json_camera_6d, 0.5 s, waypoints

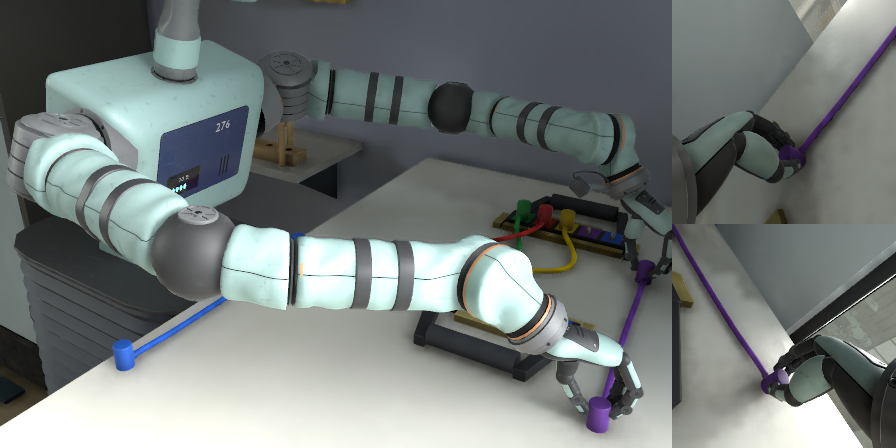R 282 196 726, 21 90 38, 96 -12 -25, 14, tips 13 27 104, 20 53 105, 5 54 105. L 464 64 1005, 0 90 43, -76 -27 58, 15, tips 13 -25 104, 20 -52 105, 6 -54 105. Base. Camera 516, 0 -90 -43
{"right": {"position": [0.282, 0.196, 0.726], "rotation": [0.180, -0.422, 0.889, 0.960, -0.120, -0.251], "gripper": 0.014, "thumb": [0.013, 0.027, 0.104], "index": [0.020, 0.053, 0.105], "middle": [0.005, 0.054, 0.105]}, "left": {"position": [0.464, 0.064, 1.005], "rotation": [-0.644, 0.330, -0.690, -0.765, -0.274, 0.583], "gripper": 0.015, "thumb": [0.013, -0.025, 0.104], "index": [0.020, -0.052, 0.105], "middle": [0.006, -0.054, 0.105]}, "base": [0.000, 0.000, 0.000]}

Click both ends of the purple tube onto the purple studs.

{"right": {"position": [0.282, 0.158, 0.713], "rotation": [0.175, -0.421, 0.890, 0.961, -0.122, -0.247], "gripper": 0.000, "thumb": [0.014, 0.044, 0.097], "index": [0.018, 0.043, 0.102], "middle": [0.004, 0.042, 0.100]}, "left": {"position": [0.462, 0.029, 0.988], "rotation": [-0.647, 0.328, -0.688, -0.762, -0.276, 0.585], "gripper": 0.000, "thumb": [0.016, -0.053, 0.092], "index": [0.018, -0.038, 0.100], "middle": [0.004, -0.038, 0.098]}, "base": [0.000, 0.000, 0.000]}
